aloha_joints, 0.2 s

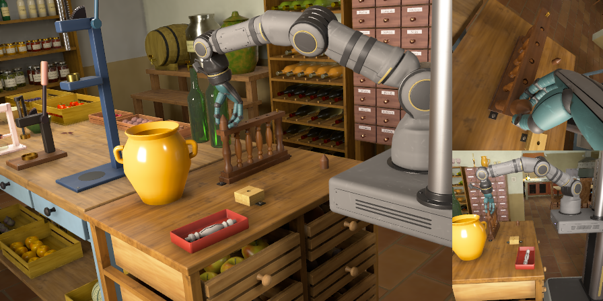R joints -30 53 -31 52 12 86 118, 577 113 174, 15 36 -92, -33 -86 -39, 21, tips 12 23 104, 18 57 105, 3 56 105. Torso joints 558. Base. Camera -444 978 506, 73 -62 -30, -66 -74 -10
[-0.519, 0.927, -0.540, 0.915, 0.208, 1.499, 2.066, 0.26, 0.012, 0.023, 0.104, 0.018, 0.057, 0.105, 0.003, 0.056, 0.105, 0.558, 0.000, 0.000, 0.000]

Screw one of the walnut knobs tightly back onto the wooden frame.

[-0.484, 1.001, -0.567, 0.788, 0.329, 1.639, 2.511, 0.08, 0.018, 0.044, 0.097, 0.017, 0.043, 0.101, 0.003, 0.052, 0.103, 0.558, 0.000, 0.000, 0.000]
